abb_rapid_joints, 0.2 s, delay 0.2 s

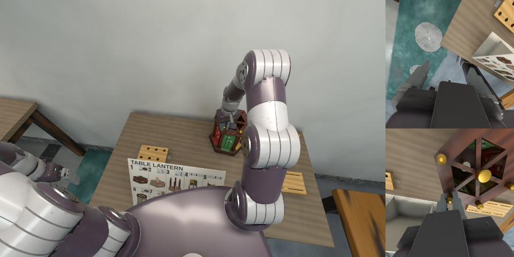R joints 11 31 20 100 0 28 -14, 442 -266 242, 1 0 -100, 5 -100 0, 16. L joints 47 12 21 115 0 32 -46, 280 420 311, -1 -1 -100, 0 -100 1, 94. Torso joints 856. Base. Camera 13 -14 920, 55 -12 -83, -21 -98 0
T_ROB_R: MoveAbsJ [11.4,30.8,20.4,100.3,-0.2,28.0,-14.3], vmax, fine, tool0;
T_ROB_R: g_MoveTo 16.1;
T_ROB_L: MoveAbsJ [46.5,11.9,21.5,115.3,-0.2,31.8,-46.4], vmax, fine, tool0;
T_ROB_L: g_MoveTo 94.0;
Set_torso [856.1];
Set_base [0.0,0.0,0.0];

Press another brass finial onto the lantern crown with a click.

T_ROB_R: MoveAbsJ [11.5,31.6,20.8,100.0,-0.2,27.1,-14.4], vmax, fine, tool0;
T_ROB_R: g_MoveTo 0.1;
Set_base [-0.2,-0.1,0.0];
